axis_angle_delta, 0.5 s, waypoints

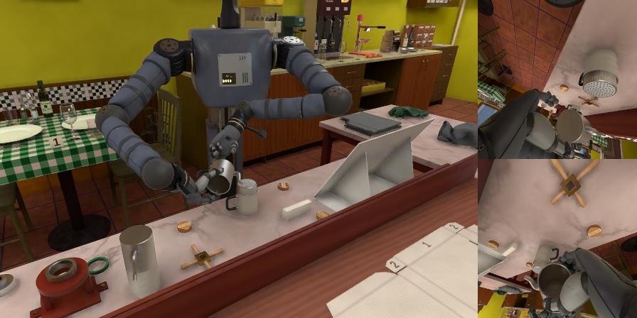R 464 -140 166, -54 84 -1, -19 -13 -97, 65, tips 16 7 124, 21 87 125, 5 87 125, -13 81 121, -28 82 110. L 360 -100 181, 94 -33 -13, 30 57 76, 91, tips 15 6 125, 23 -99 125, 6 -100 125, -10 -40 66, -22 -39 60. Base. Camera 1258 -274 611, -88 22 -42, 25 97 -1

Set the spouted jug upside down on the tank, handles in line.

right position: 0.0 0.0 0.0; rotation: 0.65 -0.20 0.73 0.1; gripper: 5.1; thumb: 0.1 2.8 -0.3; index: -0.1 -1.5 -0.1; middle: 0.0 -1.1 -0.2; ring: 0.0 -0.2 0.0
left position: 3.2 -1.1 -0.6; rotation: -0.85 0.06 -0.52 1.8; gripper: 8.0; thumb: 0.0 -0.7 0.0; index: 0.0 0.8 0.0; middle: 0.0 0.8 0.0; ring: 0.0 0.0 0.0; little: 0.0 0.0 0.0
base: 0.0 0.0 0.0
